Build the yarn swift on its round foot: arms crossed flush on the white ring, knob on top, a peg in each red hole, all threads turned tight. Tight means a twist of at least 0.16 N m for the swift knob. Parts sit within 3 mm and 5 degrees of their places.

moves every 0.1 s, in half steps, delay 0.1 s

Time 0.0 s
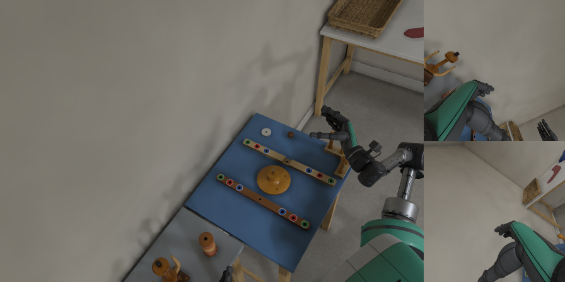C553 R553733428413490548548503588096t515488623i521606624m504606625r487607622l472604602e638787422 L486767317550483585585494448096t515512623i521394624m504394625r487393622l472396602e518851245

hold
R502494498e495500505 L502492498
R506482499e488494510 L504480499e505478489
R509466498500500502500e489478512 L507462497502500502500e512458482
R509452498e496458507 L507450497e516442481
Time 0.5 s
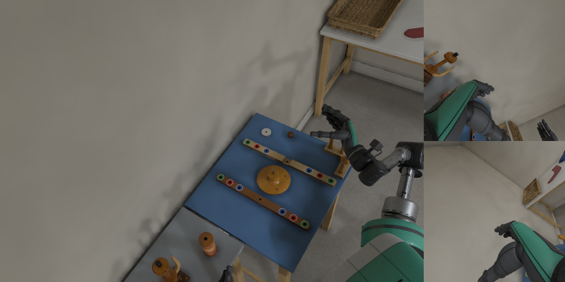C553 R553731428413490548548503588096t515488623i521606624m504606625r487607622l472604602e637787422 L487764317550483585585495448096t515512623i521394624m504394625r487393622l472396602e518849245

R507442497e506442499 L507442497e516434485
R504442499e511436494 L504444499e513434488
R500450500500500500500e513442495 L500450500e514440493
R498456500e511448496 L498458502e516446493
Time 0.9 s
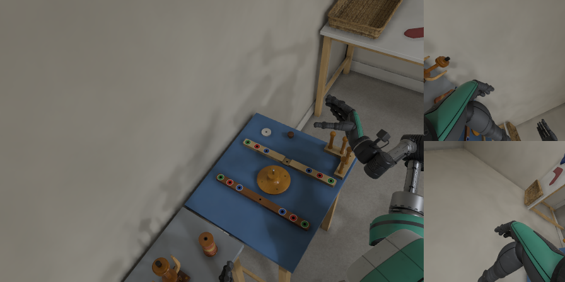C553 R555719427413489548548503588096t515488623i521606624m504606625r487607622l472604602e638776422 L488753317551483585585496448096t515512623i521394624m504394625r487393622l472396602e521836242

R498460500e511452498 L498462502e518450494
R500460500e511450498 L500460500e518450494
R498460500e511448498 L500460500e517448496
R498456500e511446496 L498458500e515446495
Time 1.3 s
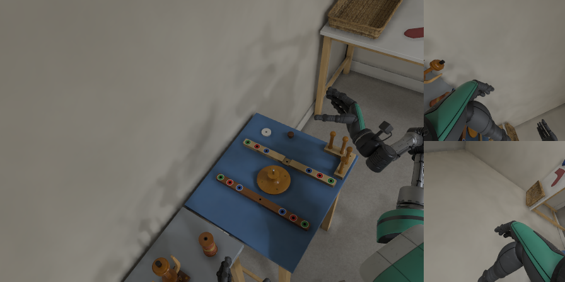C553 R554711427413489548548503588096t515488623i521606624m504606625r487607622l472604602e640765422 L488744317550483585585496448096t515512623i521394624m504394625r487393622l472396602e524825240

R498458500e511448496 L498462500e515448495
R498462502e509450498 L498464502e515450495
R496462501e509450498 L498462502e515450497
R496464501e507450497 L496464501e515450497
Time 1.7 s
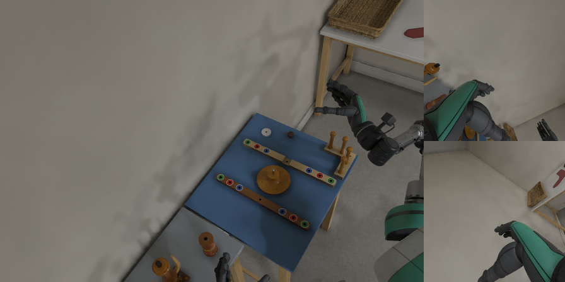C553 R554703427413489548548503588096t515488623i521606624m504606625r487607622l472604602e642754421 L487736317550483585585496448096t515512623i521394624m504394625r487393622l472396602e527815239

R496470501500500498500e504458501 L496474501498500498500e517456496
R494486501e499476504 L496488501e513472497
Re497492503
R496504501
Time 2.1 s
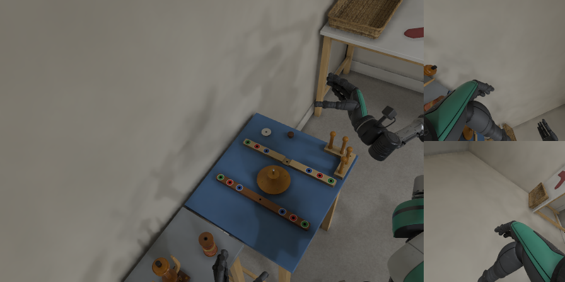C553 R553698427413490548548502588096t515488623i521606624m504606625r487607622l472604602e643746421 L487732317550483585585494448096t515512623i521394624m504394625r487393622l472396602e530806239

L498498500
hold
hold
R502496498
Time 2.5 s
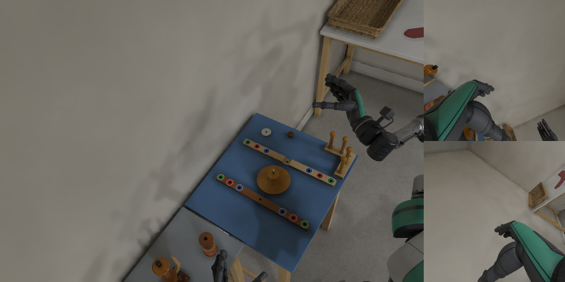C553 R552699428413490548548502588096t515488623i521606624m504606625r487607622l472604602e643746421 L486733317550483585585494448096t515512623i521394624m504394625r487393622l472396602e530806239

B500495498
B500487496
B499477492
B499468489
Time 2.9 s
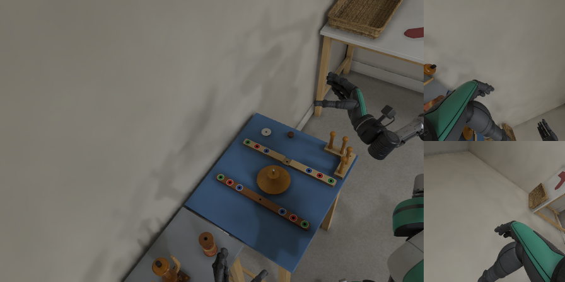C553 R554698429413490548548502588096t515488623i521606624m504606625r487607622l472604602e644746423 L487732320551483584585494448096t515512623i521394624m504394625r487393622l472396602e531806241

B498460486
B498453485
B498448483
B498444481
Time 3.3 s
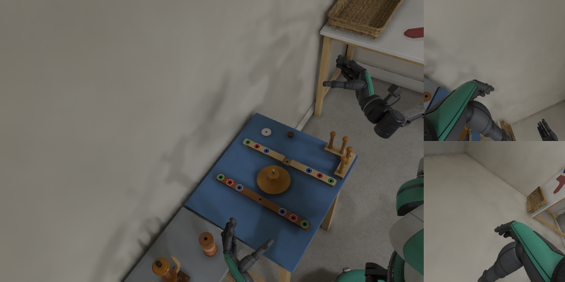C553 R565698449415490552552502586096t515488623i521606624m504606625r487607622l472604602e653746436 L494732342554483582583494444096t515512623i521394624m504394625r487393622l472396602e534806259

B497441480
B497440479
B498441480
B498445481
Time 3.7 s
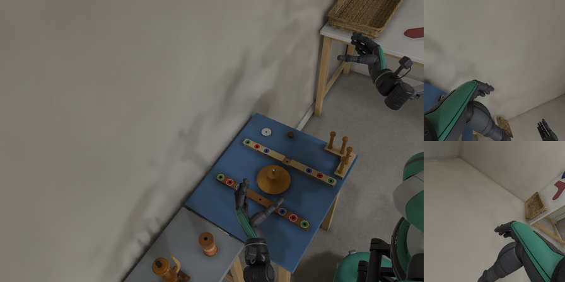C553 R582699475418490557557503582096t515488623i521606624m504606625r487607622l472604602e669746456 L504732372559483579580494440096t515512623i521394624m504394625r487393622l472396602e539806286

B498449483
B498454484
B498461487
B499469489
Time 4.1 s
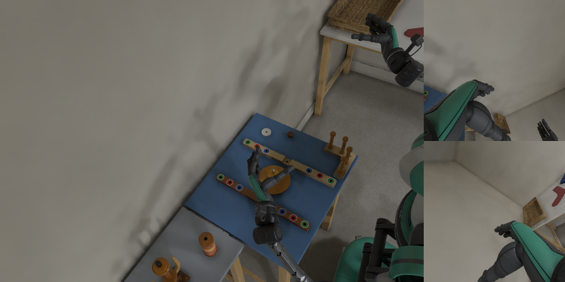C553 R597699496421490560560503580096t515488623i521606624m504606625r487607622l472604602e683746474 L515732396562483576577494436096t515512623i521394624m504394625r487393622l472396602e546806310

B499479493
B500488496
hold
hold
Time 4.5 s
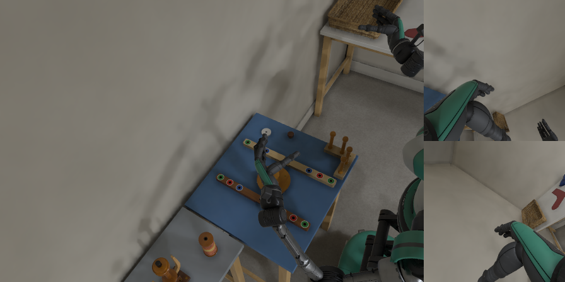C553 R603699504422490562562503579096t515488623i521606624m504606625r487607622l472604602e691746481 L519732406564484575575494435096t515512623i521394624m504394625r487393622l472396602e549806320

hold
hold
hold
hold
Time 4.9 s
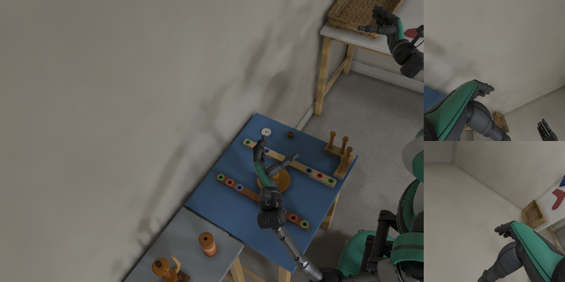C553 R603698503422490562562502579096t515488623i521606624m504606625r487607622l472604602e691746481 L519732405564483575576494435096t515512623i521394624m504394625r487393622l472396602e549806320

Ri499500500m500493500r500499500
Ri497500500m500467494r500480501l501492504
Ri495500500m501444473r501448487l503463506
Ri495500500m502448457r502437457l507439486
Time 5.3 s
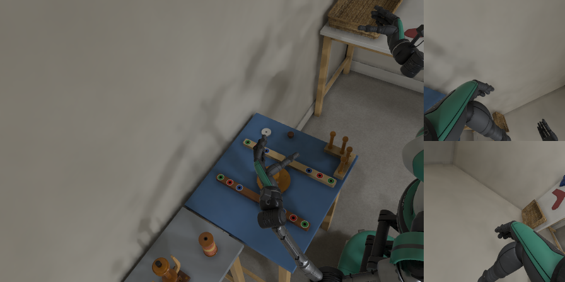C553 R603698503422490562562502579092t515488623i519606624m504585623r487595623l472600605e691746482 L519732405564483575576494435096t515512623i521394624m504394625r487393622l472396602e549806320

Rm501471460r502457447l506445457
Rr502485460l504473453
Rm501497491r501498486l501496471
Rm501500494r500500498l500501493
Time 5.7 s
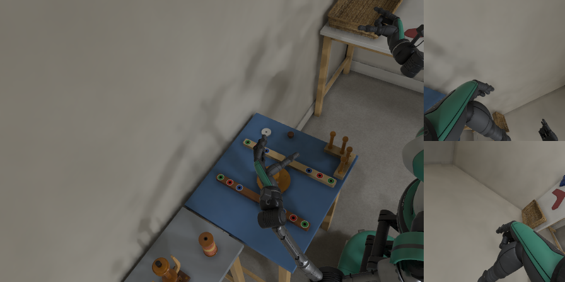C553 R603698503422490562562502579072t515488623i515605624m506544579r490540570l478538565e691746481 L519732405564483575576494435096t515512623i521394624m504394625r487393622l472396602e549806320

Rr500500497l501500497
Rr500500498l500500498
Rr500500498 Lm500503500
Rr500500499 Li498500500m500520498r500513502l500503502
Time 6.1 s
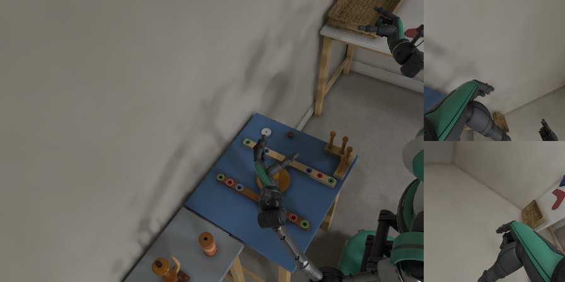C553 R603698503422490562562502579072t515488623i515605624m507544574r490540567l479539560e691746481 L519732405564483575575494435096t515512623i521394624m504394625r487393622l472396602e549806320

Li496500500m500547483r501546492l502524507
Li495500500m502556459r502561468l506556494
Lm502540454r502550450l507561465
Li498500500m502516467r501521456l504539454
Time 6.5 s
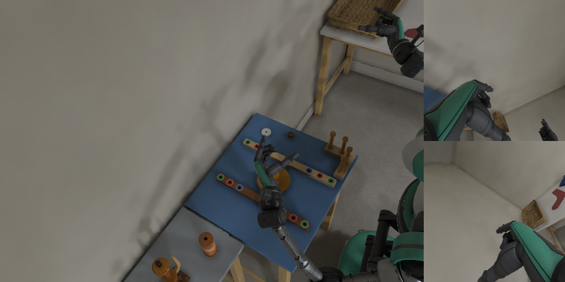C553 R603698503422490562562502579072t515488623i515605624m507544574r490540567l479539560e691746481 L519732405564483575575494435075t515512623i517395624m505449598r488449603l476438606e549806320

Lr501505475l502510464
Lm500501495l500500488
Lr501500496l501500498
Lm500500499r500500498l501500498
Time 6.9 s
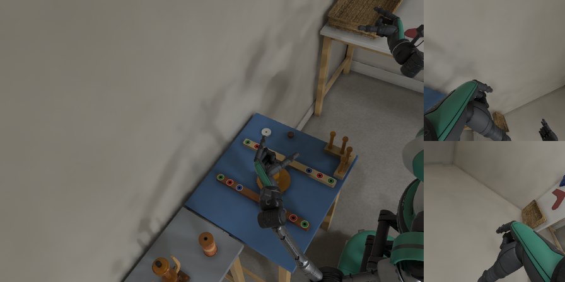C553 R603698503422490562562502579072t515488623i515605624m507544574r490540567l479539560e691746481 L519732405564483575576494435072t515512623i516395624m506457574r490460568l479462563e549806320

Ll500499497
Ll500499497
hold
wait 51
R495514503498500500500t500504501i500491502 L501510496494494501500t500496501i500503501
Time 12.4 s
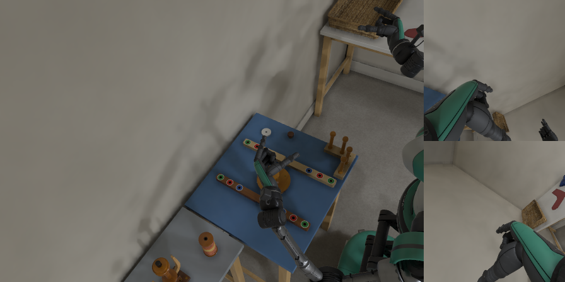C553 R603698503422490562562502579072t515488623i515605624m507544574r490540567l479539560e691746481 L519732405564483575576494435072t515512623i516395624m506456574r490460566l479461560e549806320

R488530508497498497500t500509502i500485502 L499524494487488501500t500491501i500509501
R478558516493498494500t500511501i500484497 L500540490481482502500t500489501i500511501
R470580524490498492500t500512500i500488493 L499550487477478503500t500487500i500512500
R463600529486496489500t500510496i500494492 L499554487473474502500t500488500i500512500
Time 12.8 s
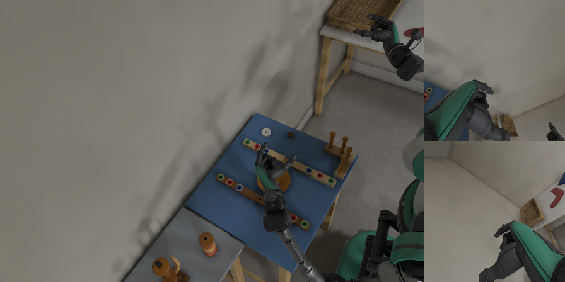C553 R600707505421494561561504579053t515498625i515588624m507544574r490540567l479539560e689749483 L519738404557491582581489443056t515502624i516405625m506456574r490460566l479461560e550807316

R461606530486496489500t500510490i500496492 L499556487472474504500t499487500i499513500
R459606530486496489500t500509493i500498499 L501556488472474504500i499508500
R457604527487494487500t501513501i501488497m500500498r500501498l500500498 L501556488471474504500t500489500i500509500m500500499r500500499l500500499
R456604525487494485500t500499500i500499498m499500500r500501499l501500500 L501554488471474502500t500499500i500502500m501500500l501500500
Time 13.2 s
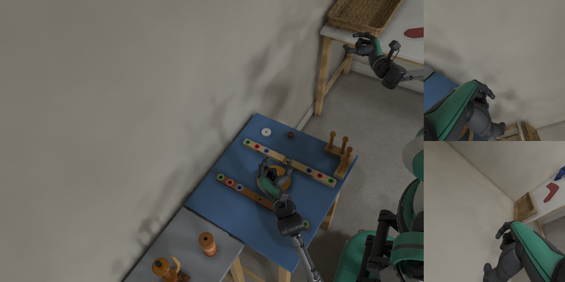C553 R591728511419506559559506581038t515511617i515583617m507544574r490540567l479539560e683765488 L518750402540509591591482462036t514488624i515418625m506456574r490460566l479461560e552808305

R453604527487494485500t500501497i500501500e490540500 L501556488473474502500t500497500i500504500m500500501
R451602526489492485500t500507495i500497501m500500499r500500499l500500499e495534497 L501556488472474504500t501495499i501507499m500501500
R450602524487492485500t499498497i499502499m500500501r500500501l500500501e486540499 L500556490471474504500t502481497i502520497m500500497r500499498l500500498
R448600521487490483500t500499501i500499499m501500500r500499500l500500501 L500554490471474504500t501500500i500501500m500500499r500500501l499500500
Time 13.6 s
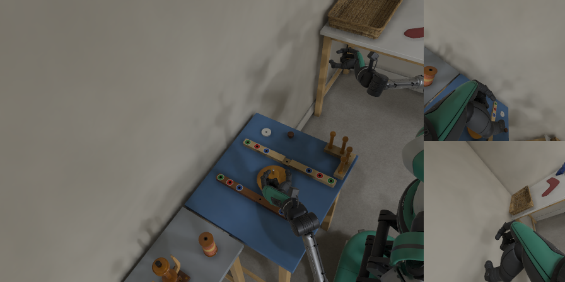C553 R582750515418520553555507583029t516517616i516578616m506544573r490540565l479539559e680775488 L517763399523528593596478483026t515483624i516426625m506457574r490460566l479461560e554807298

R444600520488490481500t500504500i501495498m500500498r500500498l500500499 L500556492471474502500t499504501i499494501m500500501r500500501l500500501
R443598518490488481500t500498497i500503499m500500501r499500500l500501500 L500554492472474504500i499489502m500500502l500500501
R441600516490488481500t500500499i500500499m500500501r500501500l500500499 L500554492472472504500
R440598513490486481500t500503498i500497498m500500498r500501498l500500498 L500556490472472504500t500501500
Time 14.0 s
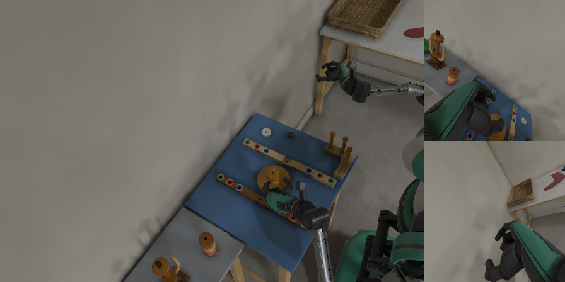C553 R570771519417534545550507586030t516516615i516578614m506544573r490540565l479539559e676782488 L516775397505547588598480505027t515483624i515424625m506457574r490460566l479461560e553805295

R438598511490484479500t499497498i499503499m500500501r500500501l500500501 L500554490473474502500
R437596509491482477500m500500501 L500556492471474502500
R433594506491482477500r500500502e455536492 L499556494471474502500
R430592503493480478500e451532491 L499556494471474504500
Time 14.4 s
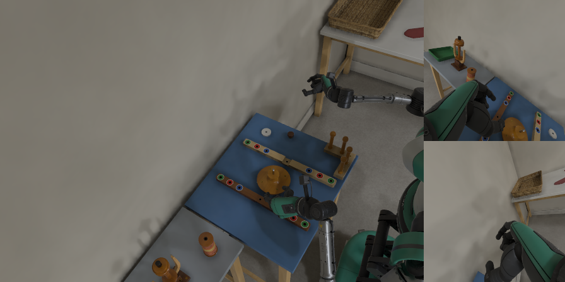C553 R557792520419549533541506591035t515513612i515581613m506544574r490540566l478539560e668792486 L516787395488563577595485527028t515483624i515423626m506457574r490460566l478461560e552804296

R428592501493478476500e447530488 L499558494472474504500
R427590496495476474500e442530485 L499558494473474502500
R424586491495474474500e438526484 L499556494473474502500
R421582487497472475500e434520483 L499546494477478503500
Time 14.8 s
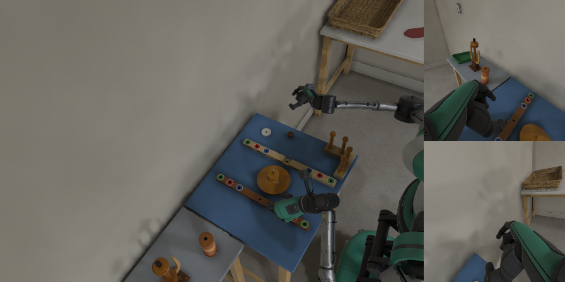C553 R543811519425564519527503596036t515511612i515582613m506544574r490541566l478539560e657799484 L515799393474576560588494546028t515483624i515423626m506457574r490460566l478461560e551805302

R418576484497470475500e428514482 L499532496483484502500
R418568480499470475500e427508480 L500518498490492500500
R419562476501468476500
R429564476501470478500
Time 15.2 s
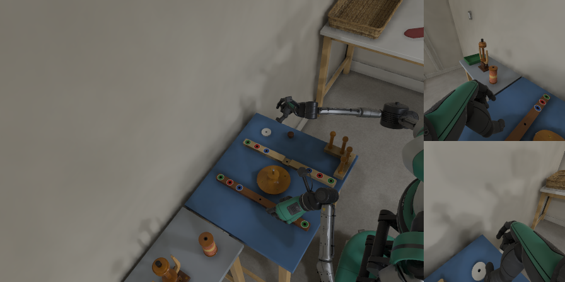C553 R526827515436576504507501600037t515511612i515582613m506544574r490541566l478539560e642802480 L515805392468581549584500555028t515483624i515423626m506457574r490460566l478461560e550805306

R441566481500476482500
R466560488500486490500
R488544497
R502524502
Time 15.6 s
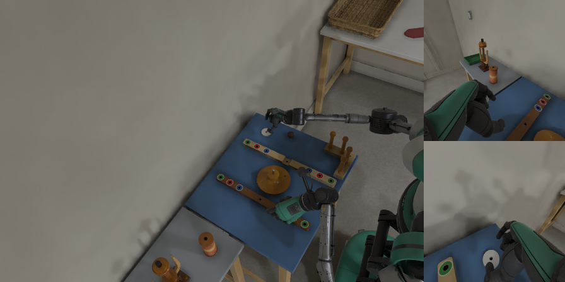C553 R516840511445583495492500600037t515511612i515582613m506544574r490541566l478539560e630803475 L514805392468581549584500555028t515483624i515423626m506457574r490460566l478461560e550805307

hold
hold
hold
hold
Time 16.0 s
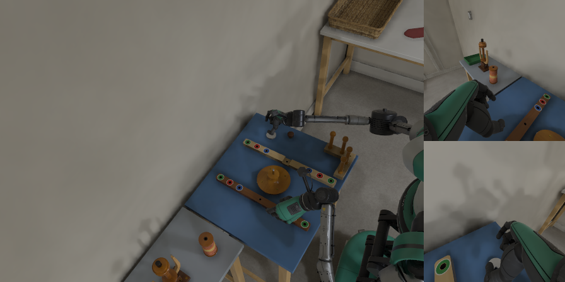C553 R517842511444583495492500600037t515511612i515582613m506544574r490541566l478539560e630804474 L515805392468581549584500555028t515483624i515423626m506457574r490460566l478461560e550805307

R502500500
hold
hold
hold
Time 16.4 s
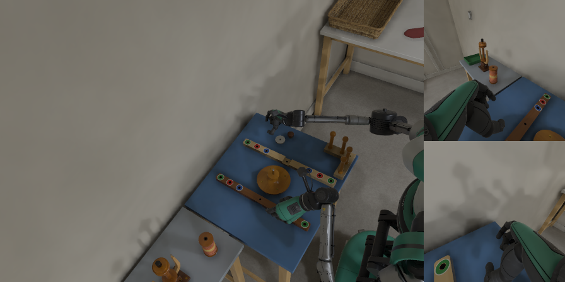C553 R517842511444583496492500600037t515511612i515582613m506544574r490541566l478539560e630804474 L515805392468581549584500555028t515483624i515423626m506457574r490460566l478461560e550805307

R505498497500492500500
R510498492500482500500
R520500486500472500500
R522500482500464500500e548490525
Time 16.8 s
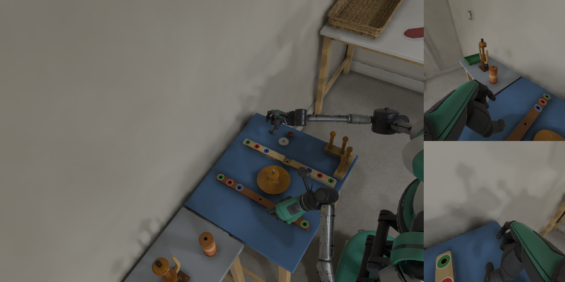C553 R518842510445583491485500599037t515511612i515582613m506544574r490541566l478539560e633804475 L515805392468581549584500555028t515483624i515423626m506457574r490460566l478461560e550805307

R525498481502460502500e549486527
R525498479500460502500
R524500477500460500500
R523500478500460500500
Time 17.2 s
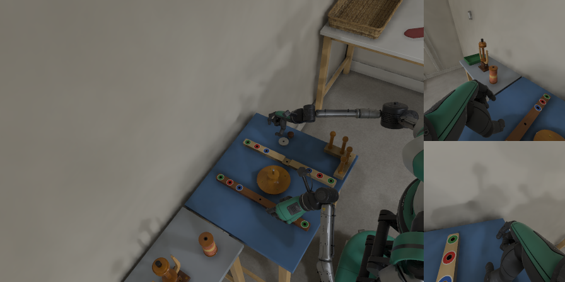C553 R523842505449583477459500591037t515511612i515582613m506544574r490541566l478539560e642802480 L515805392468581549584500555028t515483624i515423626m506457574r490460566l478461560e550805307

R523502478500458500500
R523500480500460500500
R520498484500466502500
R515498487500476502500
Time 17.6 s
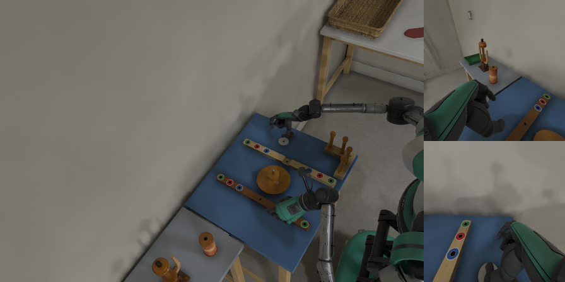C553 R528843501457583465436500577037t515511612i515582613m506544574r490541566l478539560e648799483 L515805392468581549584500555028t515483624i515423626m506457574r490460566l478461560e550805307

R508498492500486500500
hold
hold
hold
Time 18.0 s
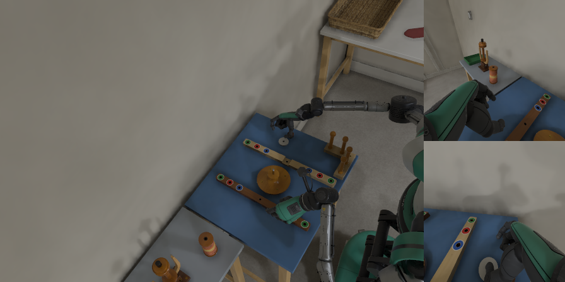C553 R530843499460583461429500571037t515511612i515582613m506544574r490541566l478539560e650798484 L515805392468581549584500555028t515483624i515423626m506457574r490460566l478461560e550805307

hold
Re500486508
Re499470514
Re500462516
R500498500e497460516
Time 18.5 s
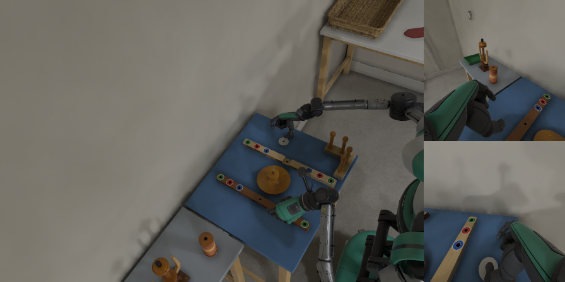C553 R530843499460583461429500571037t515511612i515582613m506544574r490541566l478539560e650795485 L515805392468581549584500555028t515483624i515423626m506457574r490460566l478461560e549805307

Re495462513
R498498500e493462513
Re494462511
Re494466509
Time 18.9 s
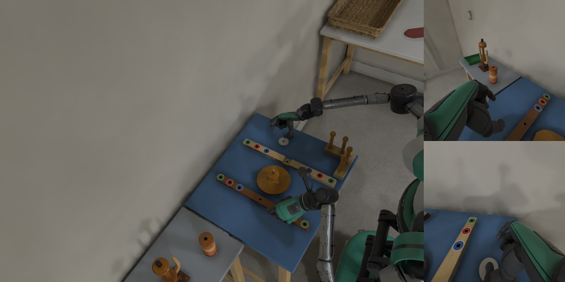C553 R530843499460583461430500571037t515511612i515582613m506544574r490541566l478539560e649787488 L515805392468581549584500555028t515483624i515423626m506457574r490460566l478461560e550805307

R500498500e492464508
R500500498e490466506
Re490466506
hold
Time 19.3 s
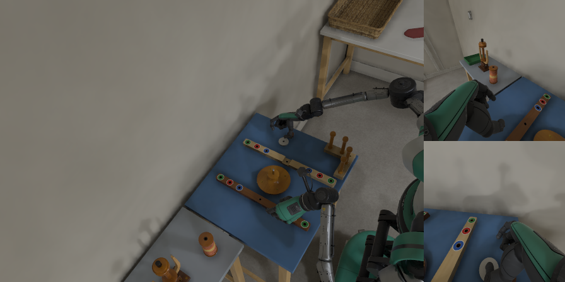C553 R530843499460583461430500571037t515511612i515582613m506544574r490541566l478539560e648780490 L515805392468581549584500555028t515483624i515423626m506457574r490460566l478461560e550805307

hold
hold
hold
R503500497500492500500
R505500495500484500500
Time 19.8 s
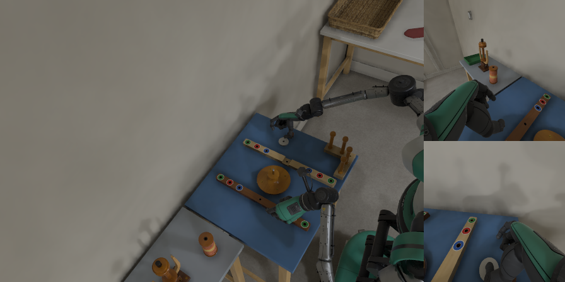C553 R530843499460583461430500571037t515511612i515582613m506544574r490541566l478539560e647777490 L515805392468581549584500555028t515483624i515423626m506457574r490460566l478461560e549805307

R508500493500474500500
R510498494500468500500
R512500490498464500500
R512498490500462500500
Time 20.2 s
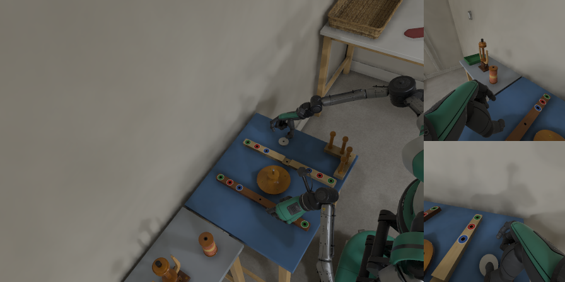C553 R532843498467583456420500559037t515511612i515582613m506544574r490541566l478539560e647779490 L515805392468581549584500555028t515483624i515423626m506457574r490460566l478461560e549805307

R510498490500460502500
R510498490500462502500e481514494
R510500492500470502500
R508500493502478500500
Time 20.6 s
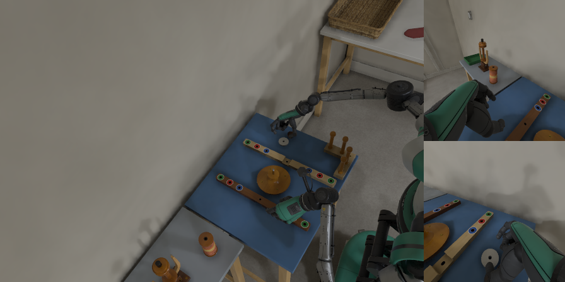C553 R534843496480583448407501537037t515511612i515582613m506544574r490541566l478539560e645783489 L515805392468581549584500555028t515483624i515423626m506457574r490460566l478461560e549805307

R505500497502488500500
hold
hold
hold
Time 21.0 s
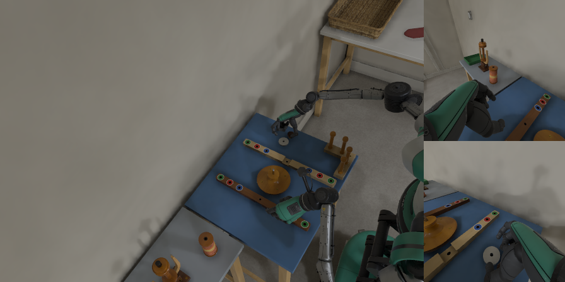C553 R535843496485583447404500527037t515511612i515582613m506544574r490541566l478539560e643784488 L515805392468581549584500555028t515483624i515423626m506457574r490460566l478461560e549805307

hold
R498510498t500501499i500499499
R498522498
R499534496
R499538496500502500500
R497536493
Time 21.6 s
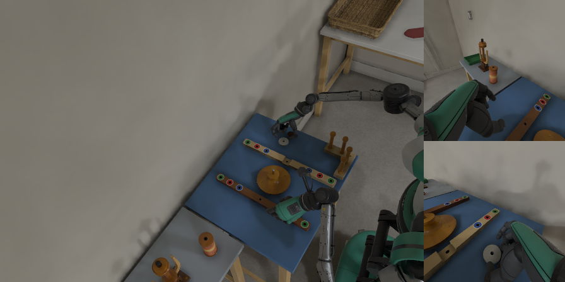C553 R535847495485584447404500527035t515512611i515581612m506544574r490541566l478539560e642785487 L515805392468581549584500555028t515483624i515423626m506457574r490460566l478461560e549805307

R497526495t501502497i501498496
R498516498t501504496i501495496
R500508498t501504496
Rt501504498i501496499
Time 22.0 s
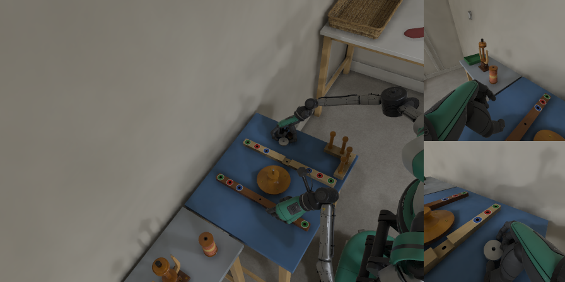C553 R535853494485583447404500528032t515514609i516579609m506544574r490541566l478539560e641788486 L515805392468581549584500555028t515483624i515423626m506457574r490460566l478461560e549805307

Rt501504499i501495500
Rt501505500i501495500
Rt500502500i500499500
Rt500502499i500498499m500500499r500500499l501500499
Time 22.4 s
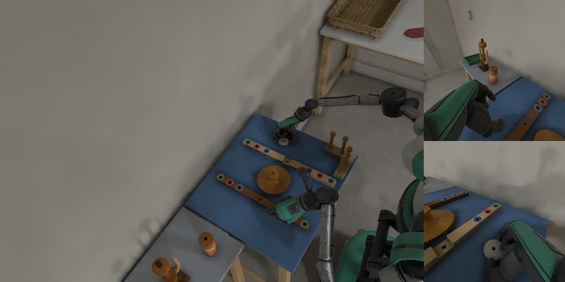C553 R535854494485584447404500528025t517518607i517574608m506544574r490541566l478539560e641788486 L515805392468581549584500555028t515483624i515423626m506457574r490460566l478461560e549805307

Rt500505498i501495498m500500497r500500497l501500498
Rt500506498i501493497l501500497
R500492500i501494498m500500497r500500497
R500480500t500507498i500493498m500500497r500500497l501500497
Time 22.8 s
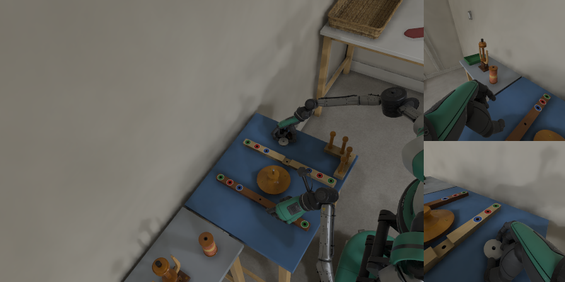C553 R535854494485584447404500528025t516519607i517574608m506544572r490541564l479540557e641788486 L515805392468581549584500555028t515483624i515423626m506457574r490460566l478461560e549805307

R496462489i501493498m500500497r500500497
R492444472m500500497r500500497l500500498
R485432449500500498500m500500497r500500497l500500498e512458513
R480428434
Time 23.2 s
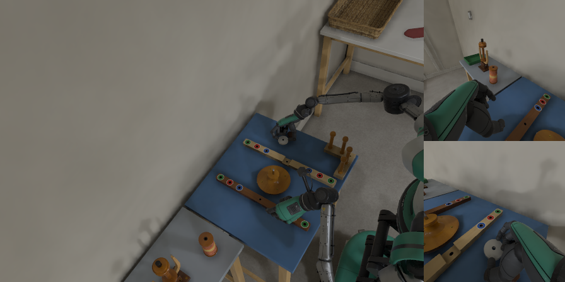C553 R534845491485583447404500528025t516519607i516574608m506544568r490540560l479540555e643785488 L515805392468581549584500555028t515483624i515423626m506457574r490460566l478461560e549805307

R476430423m500500497r500501497l500501498
R473436418
R472442414m500500497l500501498
R471450410
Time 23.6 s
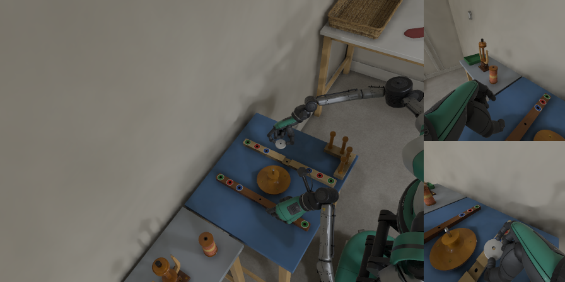C553 R528831475485584447404500528025t516519607i516574608m506544565r490541557l479541552e643778489 L515805392468581549584500555028t515483624i515423626m506457574r490460566l478461560e550805307

R470464405m500501498r499501499l500501499e470476495
R466474402e461478491
R468484405
R471492410
